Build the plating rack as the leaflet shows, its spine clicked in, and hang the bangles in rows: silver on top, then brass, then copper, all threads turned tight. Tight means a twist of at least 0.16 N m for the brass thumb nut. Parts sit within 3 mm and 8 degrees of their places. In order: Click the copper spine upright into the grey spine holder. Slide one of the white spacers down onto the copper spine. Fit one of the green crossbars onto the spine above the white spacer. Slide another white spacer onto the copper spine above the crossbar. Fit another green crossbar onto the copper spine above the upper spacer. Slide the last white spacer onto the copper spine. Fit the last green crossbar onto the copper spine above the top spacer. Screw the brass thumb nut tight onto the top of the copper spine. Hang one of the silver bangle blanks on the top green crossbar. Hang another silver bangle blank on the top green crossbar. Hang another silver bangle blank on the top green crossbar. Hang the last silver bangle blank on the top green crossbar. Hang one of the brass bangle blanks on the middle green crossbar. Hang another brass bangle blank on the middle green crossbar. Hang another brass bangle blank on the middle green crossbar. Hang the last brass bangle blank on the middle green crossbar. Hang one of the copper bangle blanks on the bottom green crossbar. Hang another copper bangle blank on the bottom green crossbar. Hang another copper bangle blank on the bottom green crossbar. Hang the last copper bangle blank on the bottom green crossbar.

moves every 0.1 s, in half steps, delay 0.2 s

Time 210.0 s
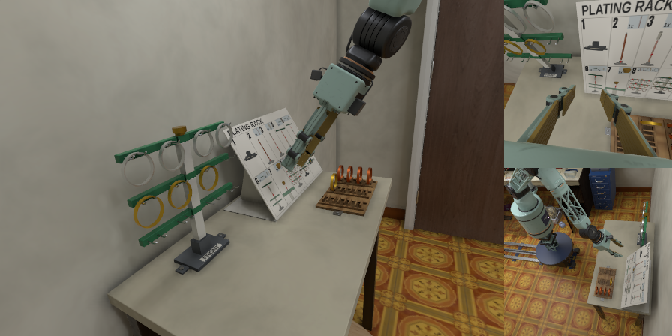C518 R530558426447583515551518584067e607390357

R598548581512502492500
R590548573512502492500
R581546570512502492500
R565538556509502493500
R551530544509504495500
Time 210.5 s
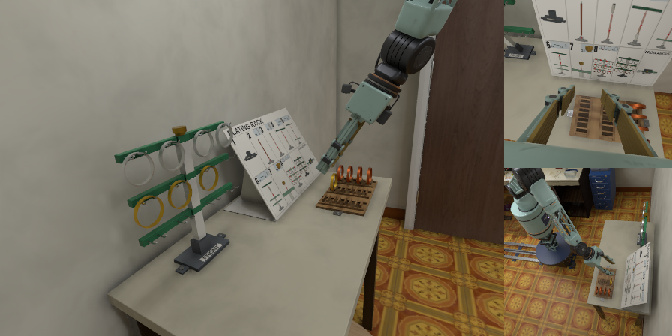C518 R556570447452584523552506585070e619399370

R535518530
R520510519506502496500
R508504508
hold
hold
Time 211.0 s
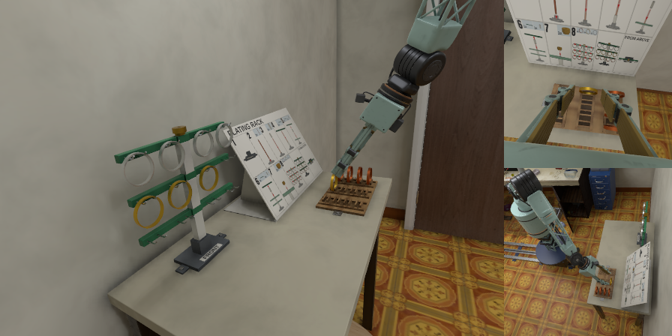C518 R566576456454585528552500585070e624404374

hold
R497516503
R494536504
R493552506
R494552504
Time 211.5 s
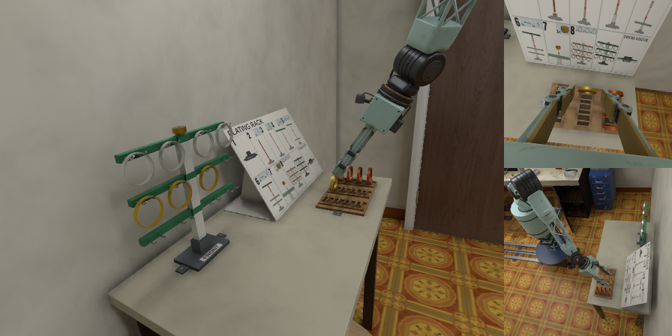C518 R566580456455585528553500585070e622406375

R494540504
R497528503
R499512502
hold
hold
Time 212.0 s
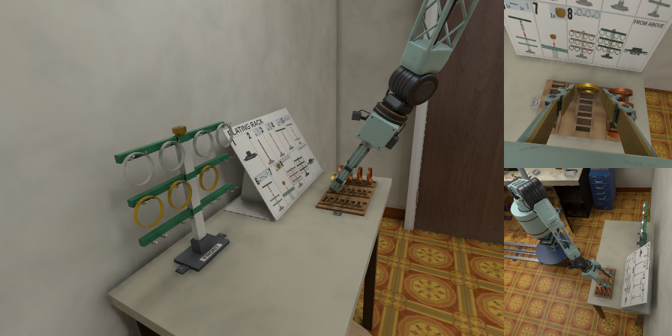C518 R565589457455585528553500585070e621414379

R500500500500500500460
R500500500500500500460
R500500500500500500460
hold
R500500500500500500460
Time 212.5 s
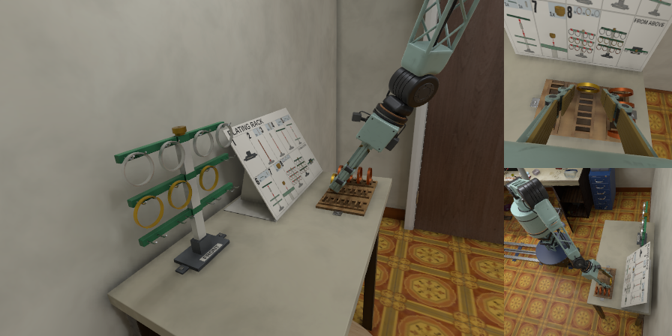C518 R565589457455585528553500585060e621414379

R500500500500500500490
R500500500500500500490
R500500500500500500490
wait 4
R500480500
R498458499
R497428497498500499500
R490414493
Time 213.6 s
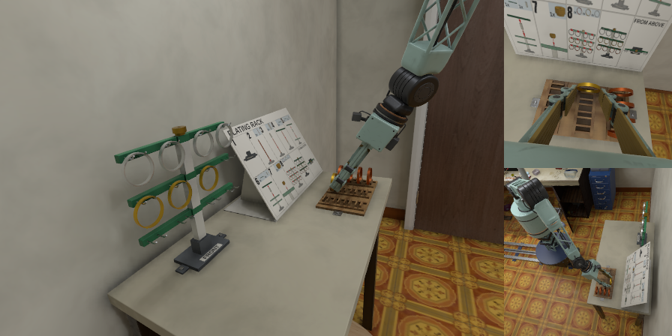C518 R565585457455584529553499585059e621411377

R468418478495500502500
R441434460491500505500
R413454445489498506500
R396462434486498507500
R389470429485498509500
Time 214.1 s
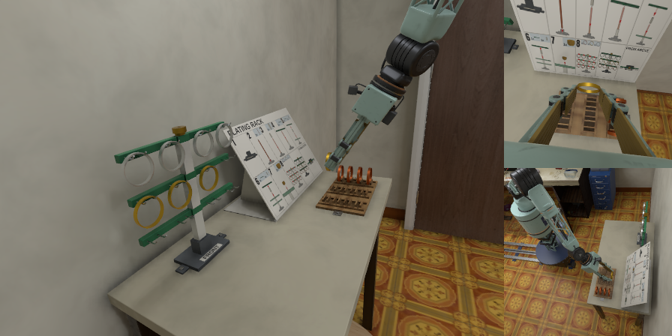C518 R553566449453585525553505585059e617396367

R387470428485498509500
R389468429486498512500
R387470428485498511500
R389470429485498511500
R390470431485498511500
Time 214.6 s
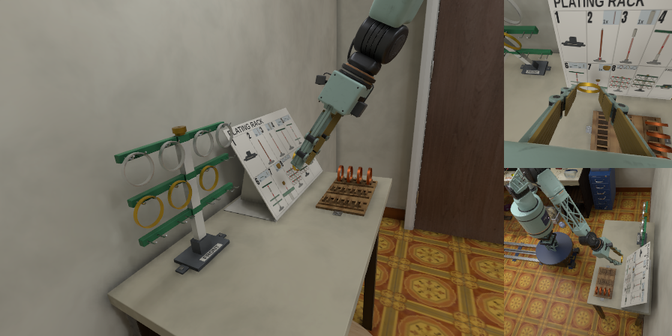C518 R526558432448584516553517583059e602392356

R398472434487498510500
R408474441489498511500
R425478453492500509500
R441482464492500508500
R460490476493498506500
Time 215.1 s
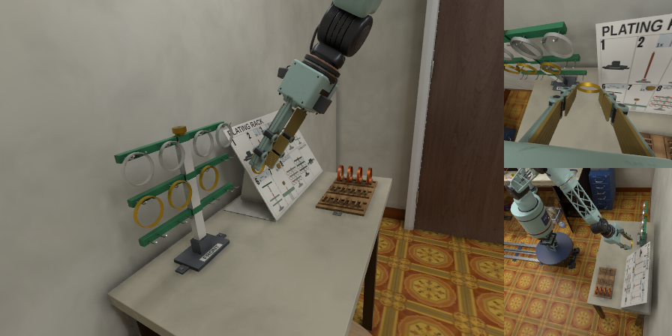C518 R499551415442582507551529581059e590390347

R478494486496498505500
R490496493
hold
hold
hold
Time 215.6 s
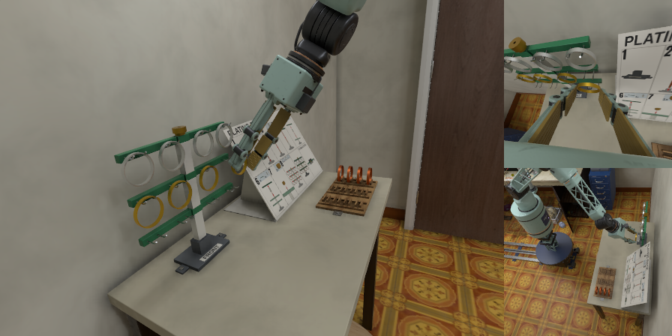C518 R492549410440580503550534580059e588391346

R491502507
R479504513
R473506517
R473506517
R478510515
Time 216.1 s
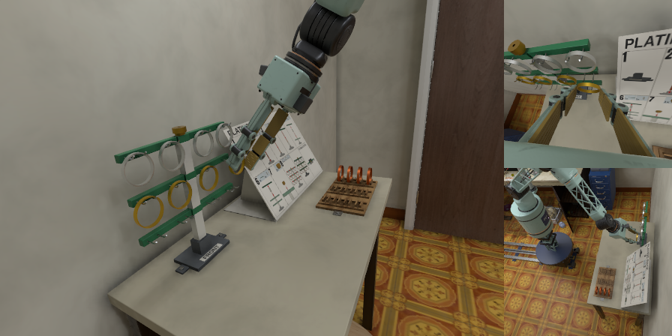C518 R489550412440580503549534580059e586394347

R485514511
R491514505
R495512502501502503510
R499506502500502500508
R500502500500500500500
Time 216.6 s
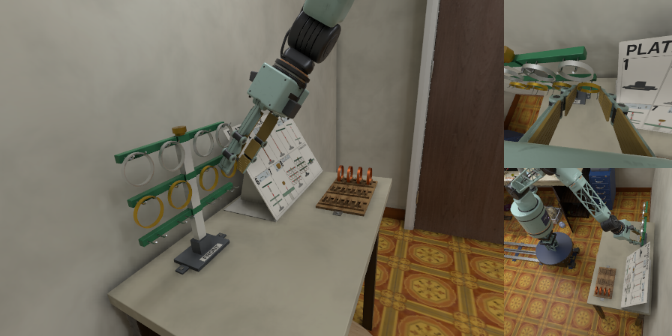C518 R484553414440580503550534580059e583398349

R500500500
hold
hold
hold
hold
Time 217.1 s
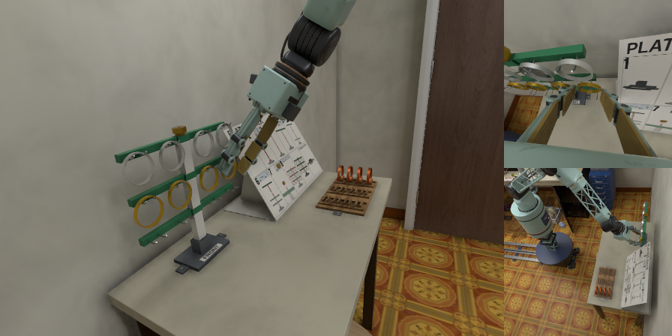C518 R484553415440580503550534580067e583398349

hold
R515496491
R532494481
R553490473
R567492474501500498500
R583496494503500497500
R596502519504498495500
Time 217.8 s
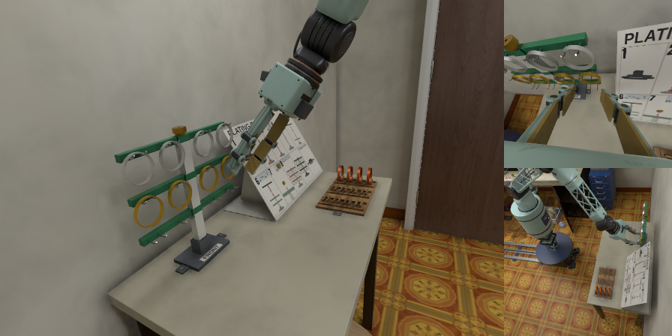C518 R495552410439579505550533580067e588391347

R607510544505498493500
R615514556506498492500
R617516563508500492500
R618516564508500492500
R617516561508500492500
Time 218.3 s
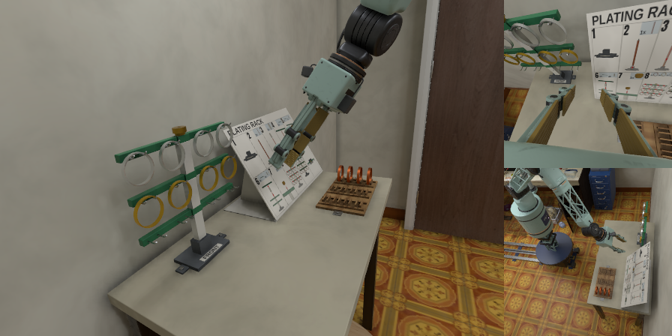C518 R523554421443581510551526582067e604388354

R617516563508500491500
R615518562510500491500
R615518562510502491503
R615524562510502491500
R612530563510502491500
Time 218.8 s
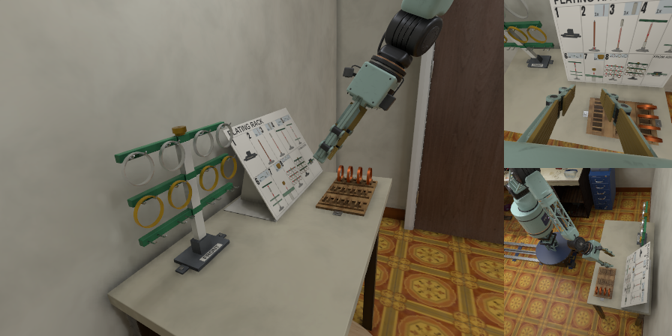C518 R554558438447583516552517584067e621389363

R609536562510502491500
R607540559510502491500
R603544555510502491500
R594546549509502493500
R577542539509502493500
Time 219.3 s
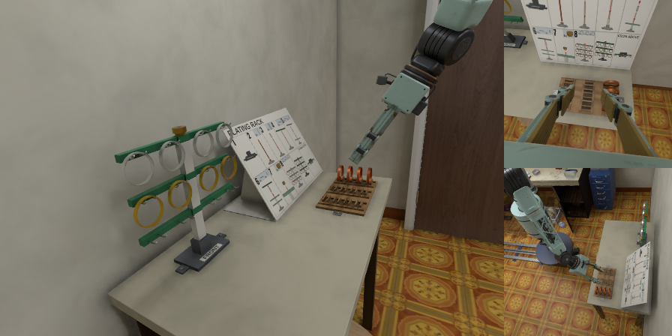C518 R583568453452584523552507585070e637396373

R560536532507502494500
R540524524506502496500
R524516515504502495500
hold
R501500503
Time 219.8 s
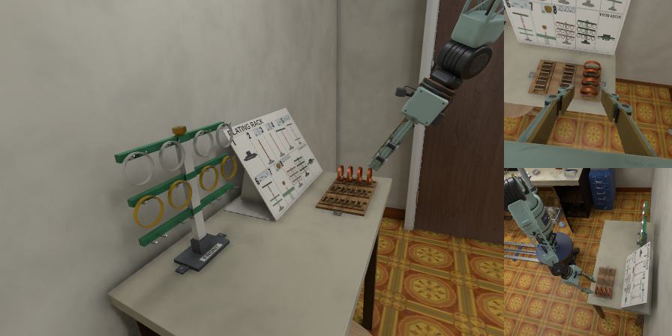C518 R598576461454585527552501585070e646403378

hold
hold
R497518501
R495536502
R493552506
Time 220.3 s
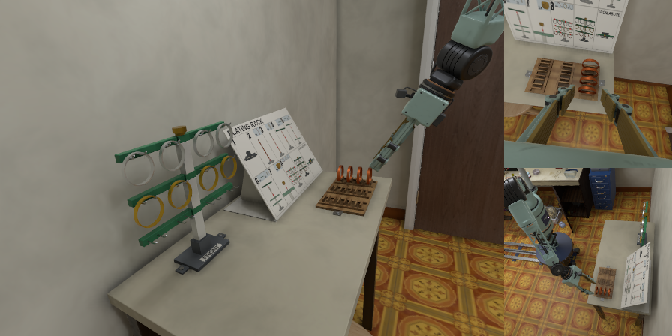C518 R598577461455585528553500585070e645403379

R494552504
R494542504
R497526503
R499510502
hold
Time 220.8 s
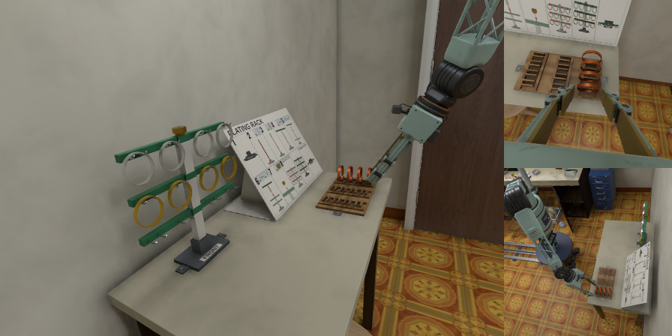C518 R596589462455585528553500585070e643413383

hold
R498500499500500500460
R498500499500500500460
R500500500500500500460
R502500501500500500460
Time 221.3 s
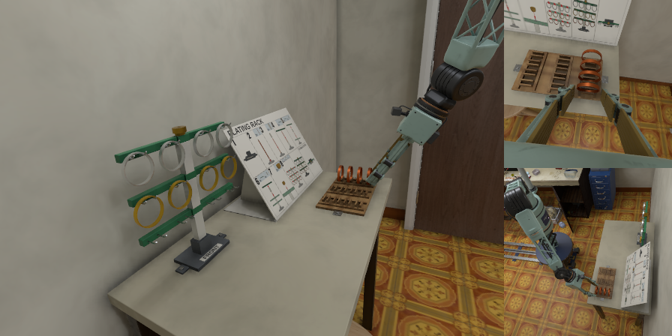C518 R596589462455585528553500585060e643413384

R500500500500500500490
R500500500500500500490
R500500500500500500490
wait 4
R500482500
R500460500
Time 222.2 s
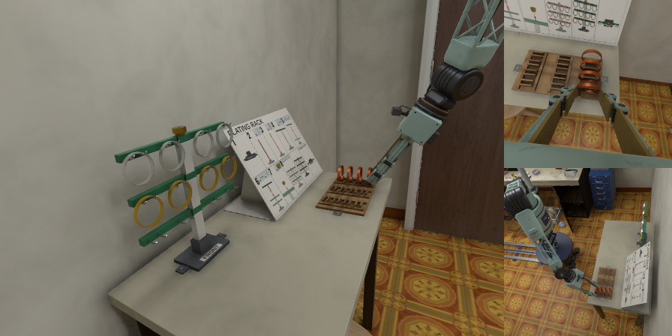C518 R596589462455585528553500585059e643413384

R497430497
R491416492
R469426476497498501500
R445450457495498502500
R419478439494500504500
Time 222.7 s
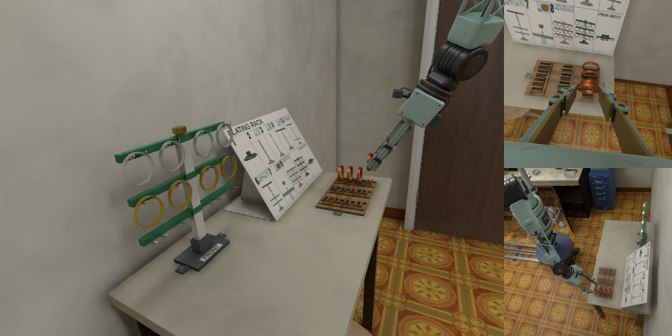C518 R594572460455585528553500585059e642400376

R401492425494500504500
R393502419492498503500
R391502419491498505500
R394500418491498507500
R396500418492498508500
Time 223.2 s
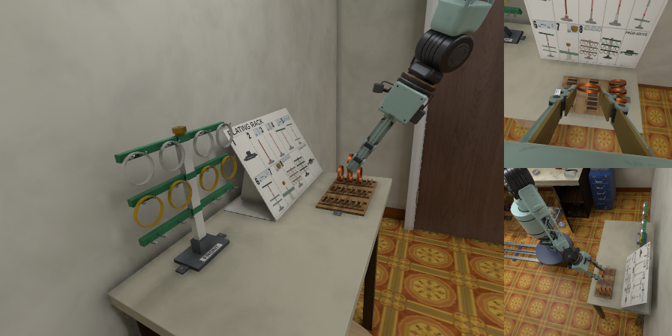C518 R568569441453585524553506584059e625393368

R396502418491498505500
R394502418491498505500
R394502418491498505500
R396502418493498506500
R395500420493498506500
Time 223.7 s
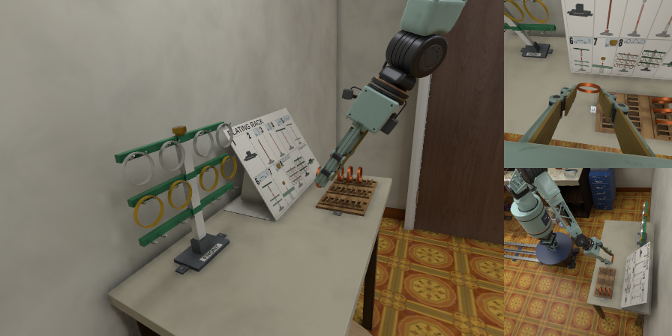C518 R540570419450584518553513584059e606392358

R393502419492498508500
R394502418492500508500
R394502418493498506500
R396500418493498506500
R395500420491498505500
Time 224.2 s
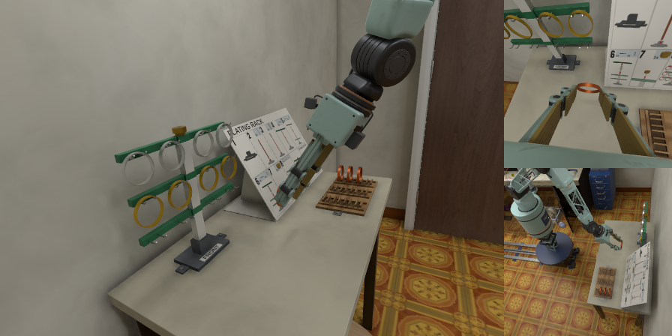C518 R509570395446583513552521583059e586392347

R393500419492498508500
R393500419493498506500
R396500418493500506500
R398500419493500506500
R403500426494500508500
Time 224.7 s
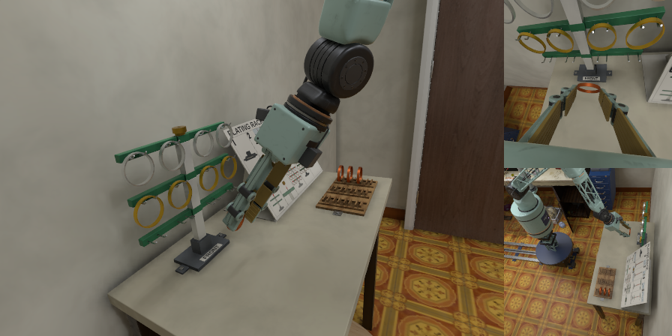C518 R483570375444582508551527581059e569395333

R413500434495498507500
R429498448495498507500
R446500459
R464498472496500505500
R477498483
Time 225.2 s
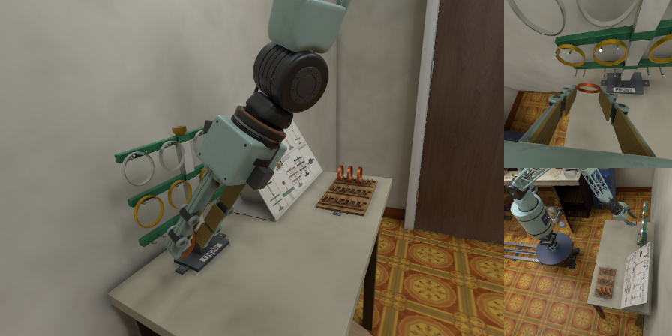C518 R462570359441580504550532580059e556398322

R492498494
R498500499
hold
hold
R491500507
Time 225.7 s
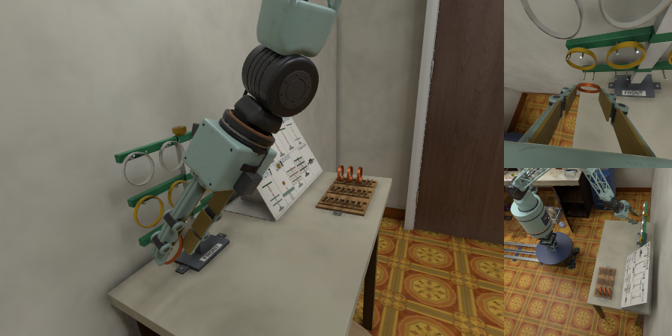C518 R459570357440580503550534580059e555399321

R479502513
R473506517
R473506517
R477510514
R483514510
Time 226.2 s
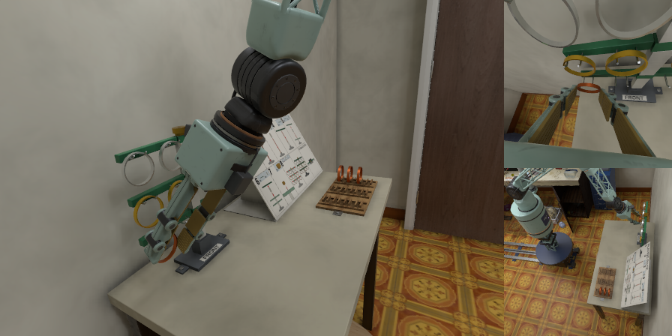C518 R454571360440580503550534580059e553402322

R491514507
R497510503502500501510
R499506502500500500508
hold
hold
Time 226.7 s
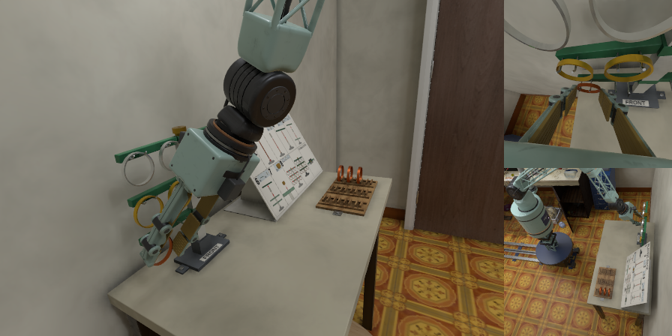C518 R451574361440580503549534580059e552406323

hold
hold
R515498489
R535494478
R557488474
R572486479
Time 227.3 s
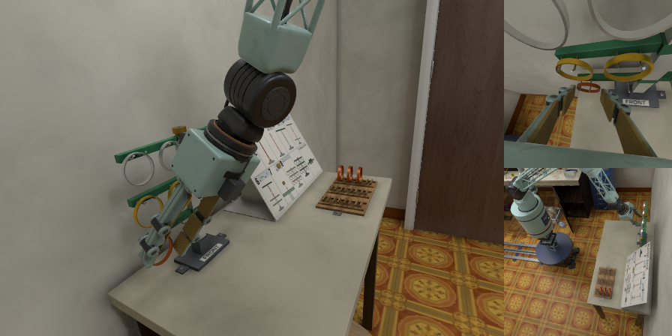C518 R454574360440580503550534580067e553403322

R587488509503500499500
R601492543504500495500
R611494567504498495500
R615494577505498493500
R614494584505498493500
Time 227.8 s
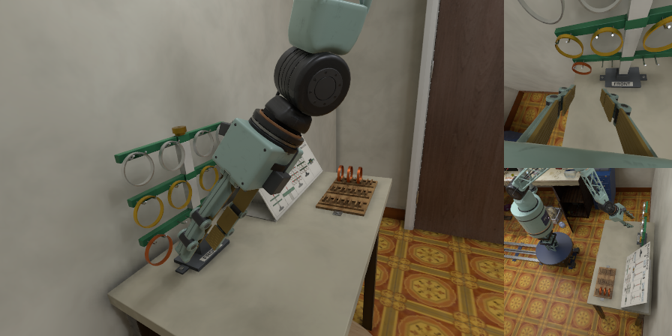C518 R476571363440580507550531581067e564395328

R614494584505500493500
R616494584505500493500
R614494584508500492500
R615492586508500492500
R616492584508502492500
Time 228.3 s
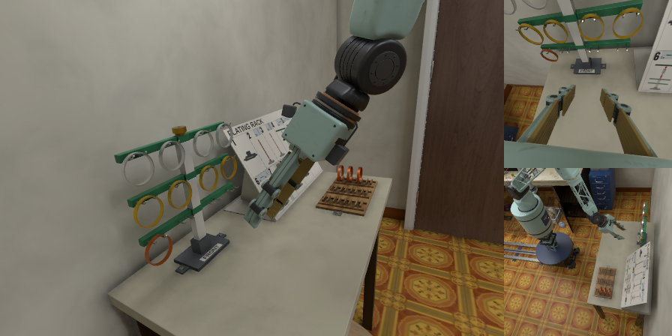C518 R506569385443581510550525583067e584390343

R616492584507502494500
R614494584507500494500
R614496586508500492500
R611496587508502492503
R606500589508502492503
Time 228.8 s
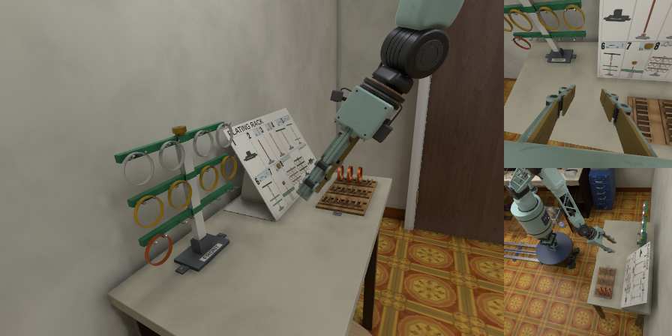C518 R540567409447583516551517584067e606388355

R603504594507502494503
R598508596507502494500
R595512599509502493500
R589516601509502493500
R586518604509502493500
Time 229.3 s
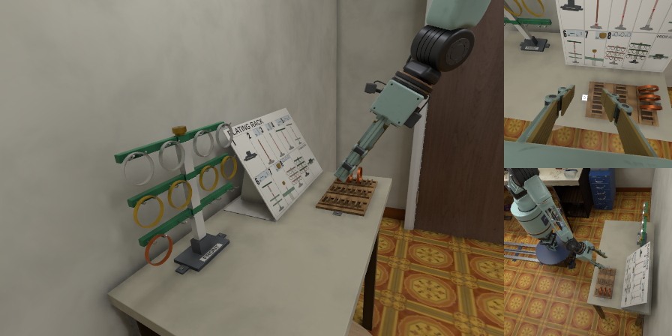C518 R565568431450584520552511585070e626391366

R580522602509502495500
R568522594509502495500
R555522580509504495500
R540516565
R524510545508502497500
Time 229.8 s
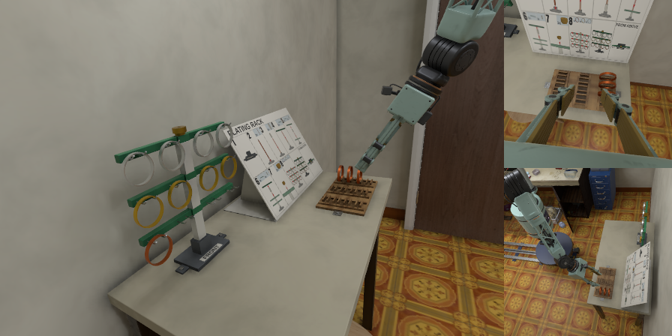C518 R586574457453585524552504586070e639402377

R512506529
R503502512
hold
hold
hold
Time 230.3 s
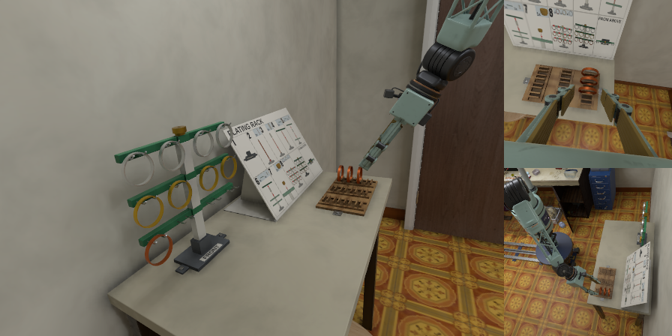C518 R591576465455585527552501585070e641405379

R497518503
R496536505
R493552506
R494550504
R495542502
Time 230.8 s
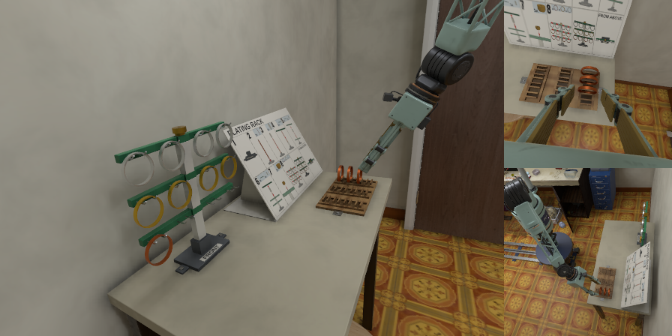C518 R590583466455585527552500585070e640410382

R497528503
R497510501
hold
hold
R500500500500500500460
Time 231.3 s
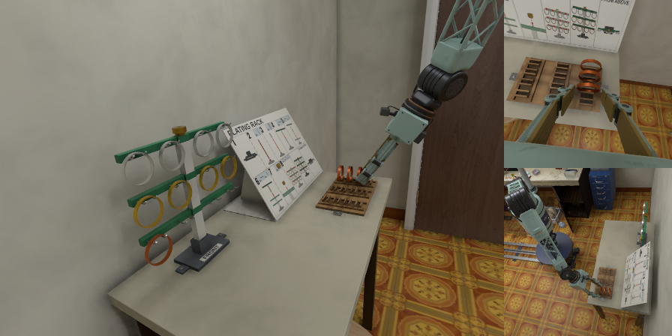C518 R589589466455585528553500585070e639416384

R500502500500500500460
R500500500500500500460
R500500500500500500460
R500500500500500500490
R500500500500500500490
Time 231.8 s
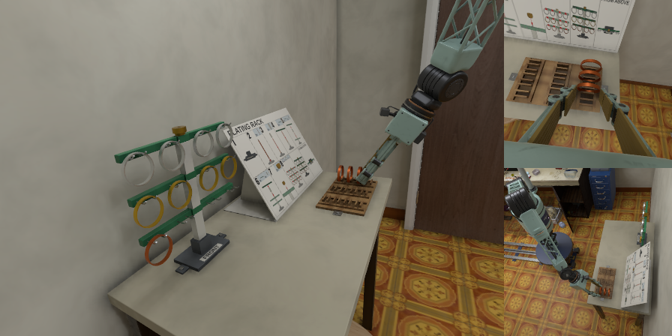C518 R589589466455585528553500585059e639416384

R500500500500500500490
hold
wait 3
R500480500
R500456500
R497426497
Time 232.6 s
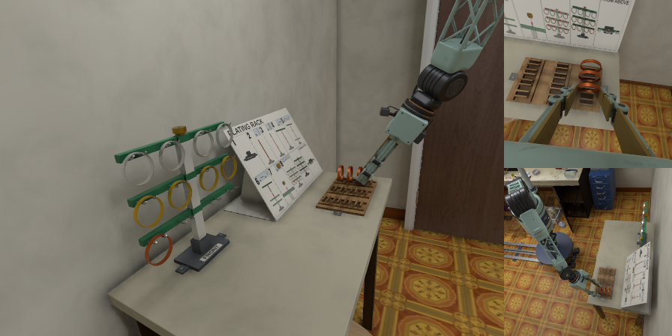C518 R589588467455585528553500585059e639415384

R489414491
R465426470496500500500
R438452452493500501500
R411480434492500503500
R395496420491498505500
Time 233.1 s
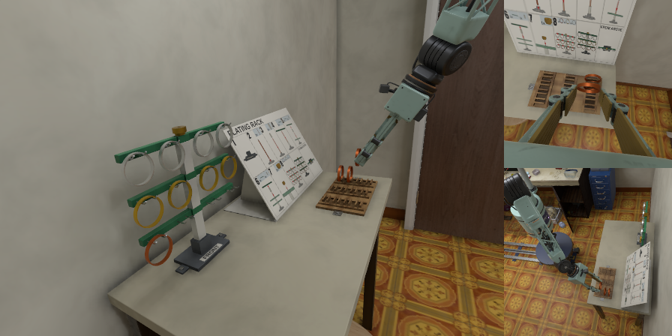C518 R583570461455585527553501585059e636400375

R388500415492498508500
R389502413491498507500
R391502414491498507500
R390502416491498507500
R391502414491498507500
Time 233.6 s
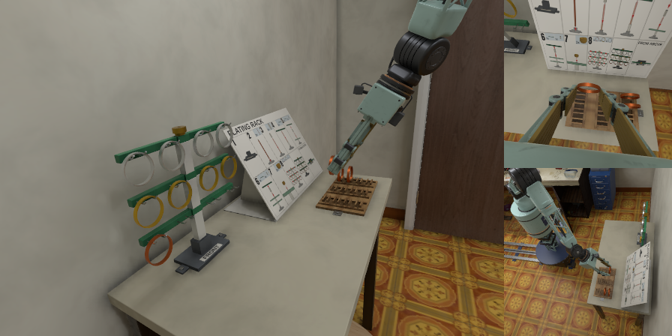C518 R554569439451584522553509584059e617395366

R391500414491498507500
R391502414491498507500
R391502414491498507500
R390500416491498507500
R390500416491498507500
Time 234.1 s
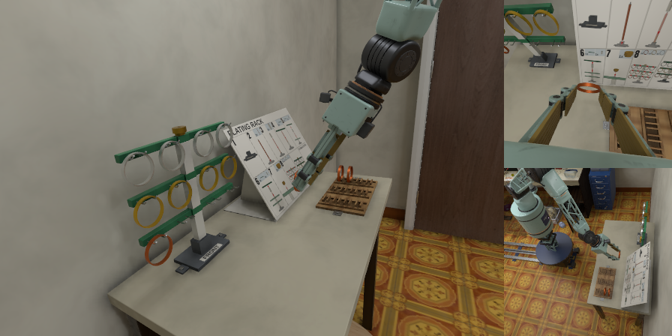C518 R524570416447584515552518583059e597395356

R390500416491498507500
R390502416492500508500
R390502416492500508500
R393502415492498508500
R399500420491498505500
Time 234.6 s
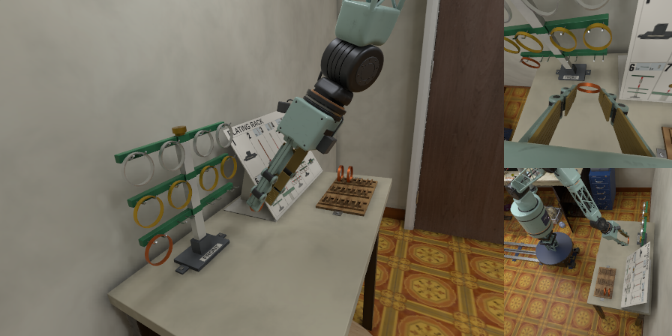C518 R495570393443582509552526582059e578396344

R409500428493498506500
R424500444493500506500
R441500455495500507500
R461500470
R477500483498498504500
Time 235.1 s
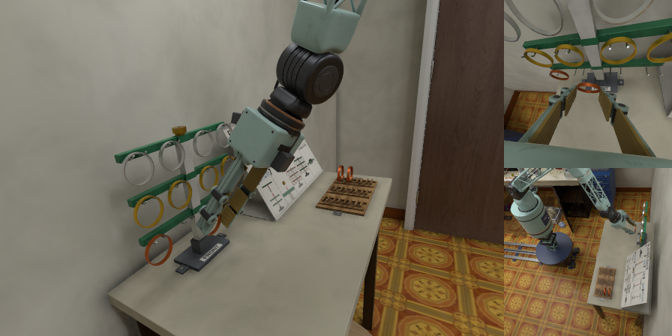C518 R472570376441581504551533580059e565399333

R490498493
hold
hold
hold
R491502507
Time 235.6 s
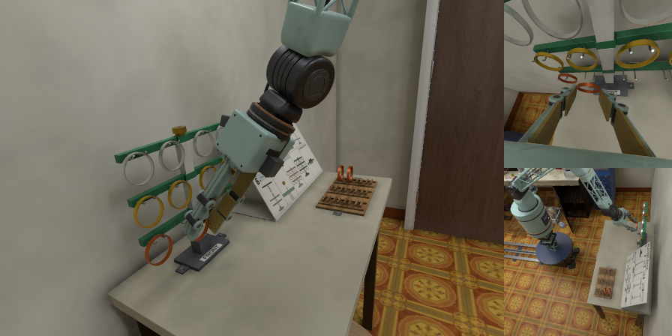C518 R469570373440580503549534580059e563400332

R479504513
R473508517
R473508517
R477510514
R482512512
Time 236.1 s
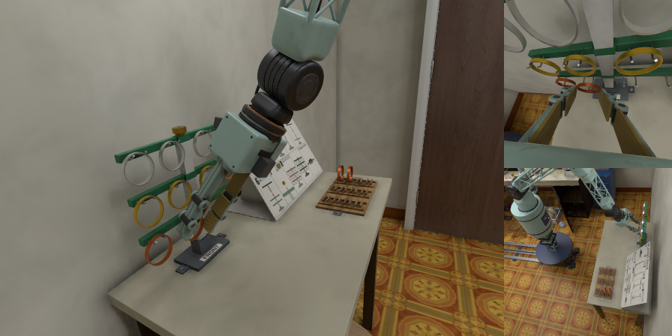C518 R464572376440580503549534580059e561403333

R491514507
R495512502502502501510
R497506501500502500508
R500502500500500500500
hold
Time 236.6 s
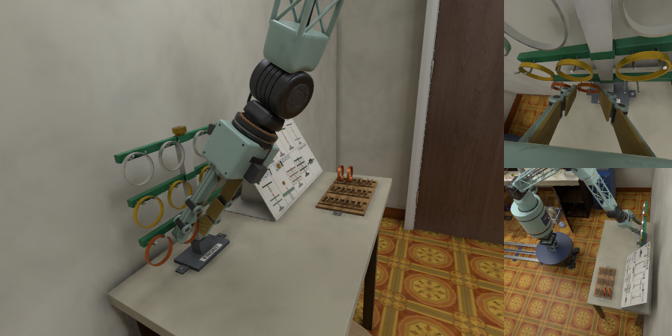C518 R462574378440580503550534580060e559407334

hold
hold
hold
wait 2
R515496491
R532492481
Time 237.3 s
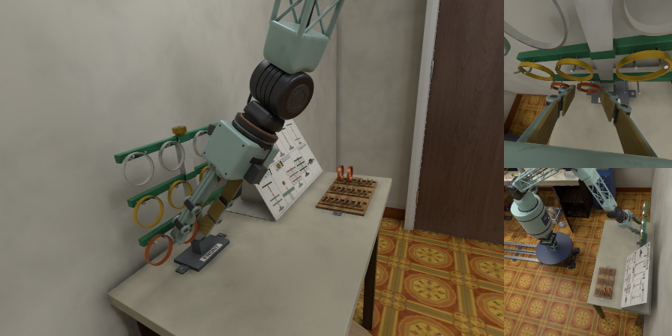C518 R462575378440580503550534580067e559407334

R552488474
R568490479
R581490509503500499500
R591490541504500495500
R596494570505498493500
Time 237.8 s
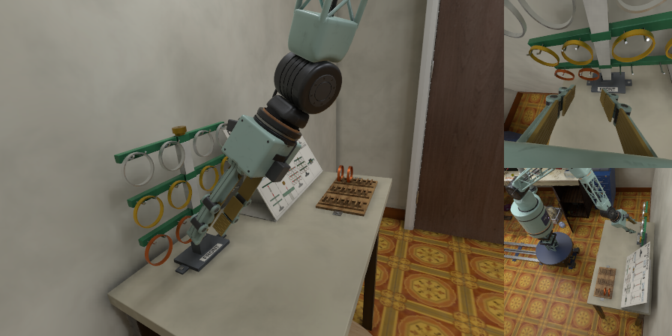C518 R476572375439579505550533580067e566399334

R601492584505498493500
R602494592505498493500
R602492592507500494500
R602492592508500492500
R602492592508502492500
